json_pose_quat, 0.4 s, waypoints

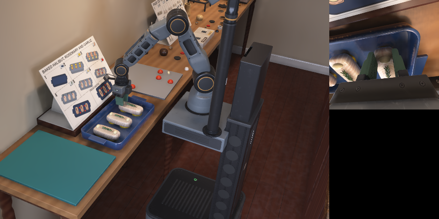R 414 176 932, -1 0 -100, 1 -100 0, 35. Base. Camera -406 1572 1993, 32 -76 -56, -90 -43 6
{"arm": {"position": [0.414, 0.176, 0.932], "rotation": [0.001, 1.000, 0.005, -0.003], "gripper": 0.035}, "base": [0.000, 0.000, 0.000]}

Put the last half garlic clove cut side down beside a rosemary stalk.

{"arm": {"position": [0.412, 0.154, 0.960], "rotation": [0.002, 1.000, 0.012, -0.003], "gripper": 0.041}}
